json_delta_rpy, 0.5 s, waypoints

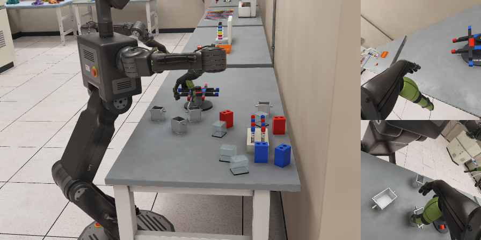R 314 -138 979, 0 0 -100, -45 89 0, 66, tips 15 6 125, 24 87 125, 6 87 125, -10 40 66, -21 39 60. L 422 275 1048, 0 0 -100, -100 0 0, 96, tips 15 12 123, 21 -106 124, 4 -106 125, -13 -107 122, -28 -104 102. Base. Camera -639 -1641 1606, 48 79 -38, 84 -54 -5

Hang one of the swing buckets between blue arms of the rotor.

{"right": {"position": {"x": -35.4, "y": -29.4, "z": -6.9}, "rotation": {"roll": 0.2, "pitch": 0.0, "yaw": 38.4}, "grip": 0.69, "thumb": {"thumb_x": 0.1, "thumb_y": 0.3, "thumb_z": -0.1}, "index": {"index_x": 0.0, "index_y": 0.2, "index_z": 0.0}, "middle": {"middle_x": 0.0, "middle_y": -0.3, "middle_z": 0.0}, "ring": {"ring_x": -0.1, "ring_y": 0.3, "ring_z": -0.4}, "little": {"little_x": 0.4, "little_y": -0.6, "little_z": 0.3}}, "left": {"position": {"x": -0.1, "y": 0.2, "z": 0.2}}}
